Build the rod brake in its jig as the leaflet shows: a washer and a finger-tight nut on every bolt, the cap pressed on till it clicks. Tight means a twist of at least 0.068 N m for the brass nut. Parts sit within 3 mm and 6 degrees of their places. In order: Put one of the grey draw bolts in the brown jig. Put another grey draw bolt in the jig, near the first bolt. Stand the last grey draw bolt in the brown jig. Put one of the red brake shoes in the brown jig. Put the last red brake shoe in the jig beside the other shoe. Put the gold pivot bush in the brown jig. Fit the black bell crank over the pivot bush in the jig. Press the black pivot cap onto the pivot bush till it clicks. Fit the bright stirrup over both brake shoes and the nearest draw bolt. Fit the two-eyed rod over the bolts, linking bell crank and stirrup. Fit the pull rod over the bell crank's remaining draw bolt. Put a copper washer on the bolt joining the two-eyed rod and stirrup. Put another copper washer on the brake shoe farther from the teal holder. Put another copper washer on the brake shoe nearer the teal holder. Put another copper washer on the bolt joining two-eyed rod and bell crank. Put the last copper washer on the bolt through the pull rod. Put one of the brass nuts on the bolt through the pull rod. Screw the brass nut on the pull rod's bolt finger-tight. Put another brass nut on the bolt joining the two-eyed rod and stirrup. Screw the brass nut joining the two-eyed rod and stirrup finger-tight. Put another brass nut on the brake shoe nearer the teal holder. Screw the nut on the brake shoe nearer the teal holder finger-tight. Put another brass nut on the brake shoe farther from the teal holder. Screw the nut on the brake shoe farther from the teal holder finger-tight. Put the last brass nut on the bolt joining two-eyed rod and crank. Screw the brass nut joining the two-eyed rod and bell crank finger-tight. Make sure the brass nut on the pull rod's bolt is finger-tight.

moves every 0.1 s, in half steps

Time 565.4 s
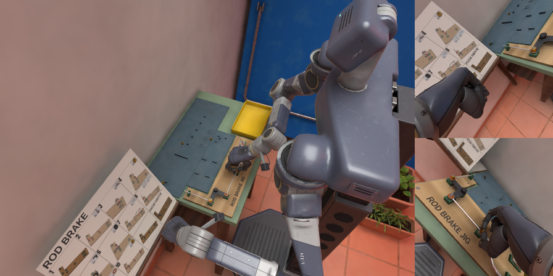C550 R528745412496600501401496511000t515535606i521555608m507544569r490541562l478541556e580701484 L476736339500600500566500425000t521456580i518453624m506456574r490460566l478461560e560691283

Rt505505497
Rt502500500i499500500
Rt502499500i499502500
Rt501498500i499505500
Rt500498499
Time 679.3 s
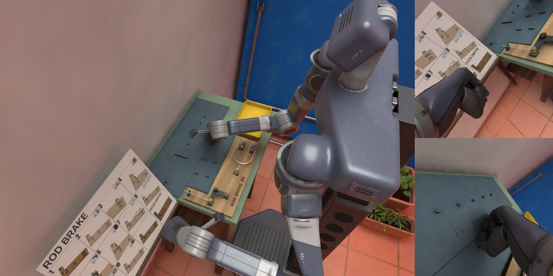C550 R503753460499600503489497599002t517534606i518558608m506544574r490540566l479539559e581716453 L476736339500600500566500425000t521456580i518453624m506456574r490460566l478461560e560691283

Rt500503500i501495500
Rt500500499i500499499
Rt501502498i501498498m500500498r500500498l500500499
R504496498t501503498i501497498m500500497r500500497l500500497
R504484498m500500497l501500497
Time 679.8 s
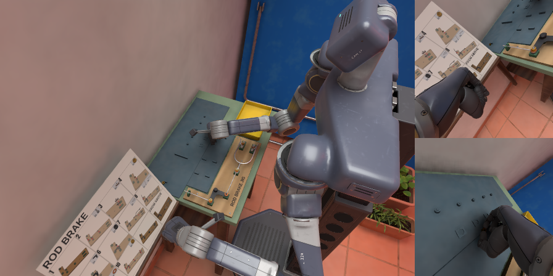C550 R503753460499600503489497599000t518535605i519556607m506544573r491540564l479539558e581716453 L476736339500600500566500425000t521456580i518453624m506456574r490460566l478461560e560691283

R506466499t500504499i500496499m500500497r500500497
R511454500500498500500m500500497r500500497l501501498
R524446496500488500500m500500497l500500498
R539448490500476500500i501495498m500500497r499500497l500500498
R552470484500464500500m500500497l500500498
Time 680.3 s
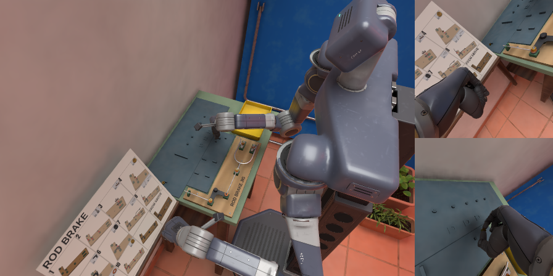C550 R508741459499600503480497598000t517535606i519556608m506544568r490540560l479540554e585717451 L476736339500600500566500425000t521456580i518453624m506456574r490460566l478461560e560691283

R558492482500454500500m500500497r500501497l500501498
R561498480500450500500
R561498480500448500500t501505498m500500497r500501498l500501498
R564500481500446500500e610458375
R572502480501442502500e610442401
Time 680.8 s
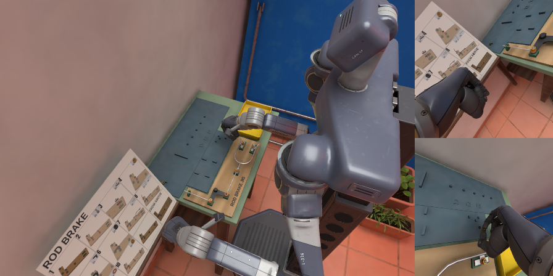C550 R524740454498600501438498578000t517535606i519556608m506544564r490541557l478541552e615715421 L476735339500600500566500425000t521456580i518453624m506456574r490460566l478461560e560691283

R576502478501438502500m500501499r500501499l500501499
R576500480503438501500
R575500481502442499500
R564504486500452500500r499502499
R550506490500462500500
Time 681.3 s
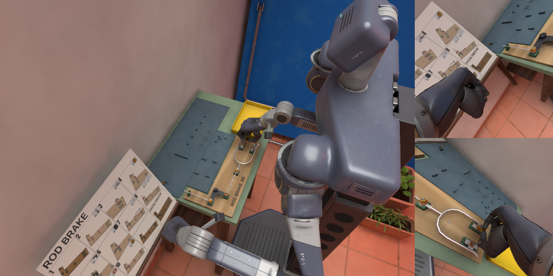C550 R542740448497600501408497538000t518535606i519556608m506545563r490542556l478542551e641698412 L477735339500600500566500425000t521456580i518453624m506456574r490460566l478461560e560691283

R535510491500476500500
R524510494500490500500
R512508497
hold
hold
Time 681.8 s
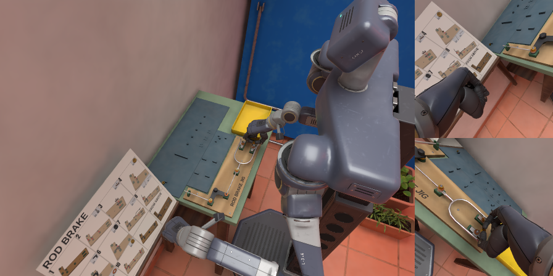C550 R549742446497600501403497524000t518535606i519556608m506545563r490543556l478542551e648692414 L477735339500600500566500425000t521456580i518453624m506456574r490460566l478461560e560691283

hold
hold
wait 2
R502502499502502504500
R503504497503506507500
R504506494502506510500
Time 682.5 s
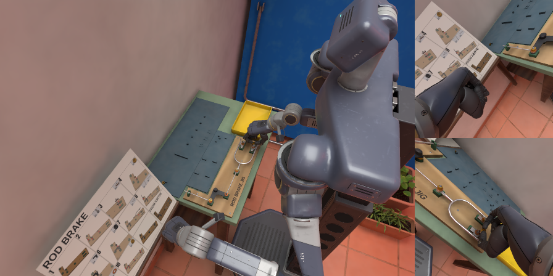C550 R548742446494600503404493527000t518535606i519556608m506545563r490543556l478542551e649690412 L476735339500600500566500425000t521456580i518453624m506456574r490460566l478461560e560691283

R502504495502506510500
R501504497502504506500
R500506500
R501506502
R501506502
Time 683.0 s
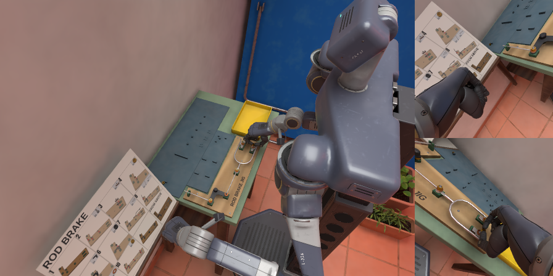C550 R548744445490599504405490528000t518535606i519556608m506545563r490543556l478542551e650687410 L476735339500600500566500425000t521456580i518453624m506456574r490460566l478461560e560691283

R503508501
R503508501
R500506500
R500506500
hold
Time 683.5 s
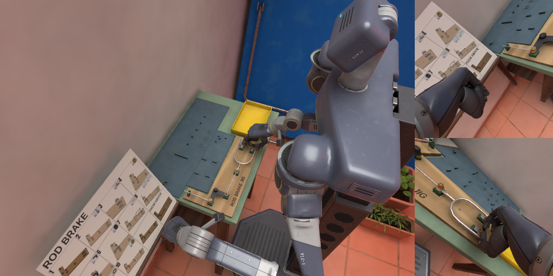C550 R548746445490599504405489528000t518535606i519556608m506545563r490543556l478542551e650687410 L477735339500600500566500425000t521456580i518453624m506456574r490460566l478461560e560691283

hold
Rt501503499i501496498
Rt500501500i500499500
Rt500499500i500501500
Rt500498500i500502500
Rt500496500i500503499
Rt500496500i499504500
Rt500498500
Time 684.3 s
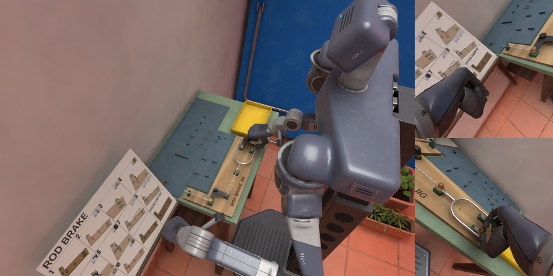C550 R548746445490599504405490528006t518531606i519559608m506545563r490543556l478542551e650687410 L477735339500600500566500425000t521456580i518453624m506456574r490460566l478461560e560691283

Ri499503500m500499505r500499502l500499501
Rm500499506r500498506l501498505
Rm500500506r500498504l500498504
Rm500500506r500498507l501498506
R501500502498500494500m500500502
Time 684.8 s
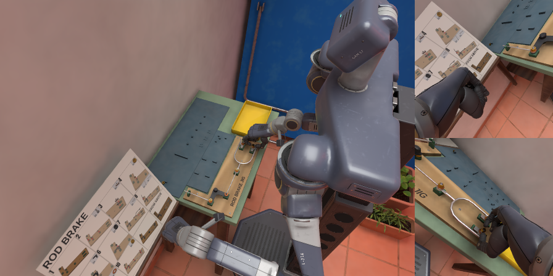C550 R548746445490599504405490528007t518531606i518562608m506544570r490541561l478540555e650687410 L477735339500600500566500425000t521456580i518453624m506456574r490460566l478461560e560691283

R501500502495500489500m500500502r500499505l501499504
R498498501494500487500m500500502
R501498502495500489500
R501500502497500493500m500500502
Rm500500502
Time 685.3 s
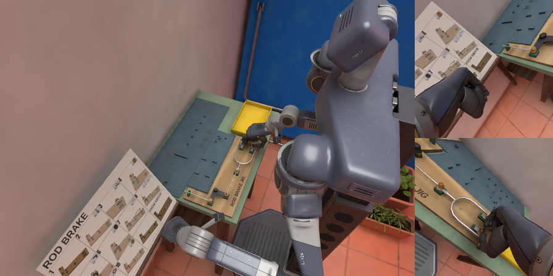C550 R549746445499600500404499529007t518531606i518562608m506543573r490540566l479539559e646693411 L476736339500600500566500425000t521456580i518453624m506456574r490460566l478461560e560691283

R503500501
hold
Rt500504500i501496500
Rt500505500i501495500
hold
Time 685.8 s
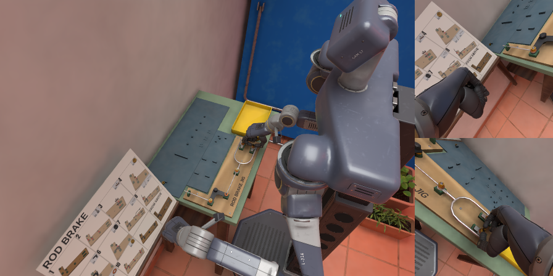C550 R549746445500600500404500529002t518534606i519559608m506543574r490540566l479539559e646693411 L476735339500600500566500425000t521456580i518453624m506456574r490460566l478461560e560691283

Ri500495500
Rt500497500i500495500
Rt500498499i500499499
Rt500502499i500498498m500500498r500501498l500501499
Ri501498498m500500497r500500497l501500497
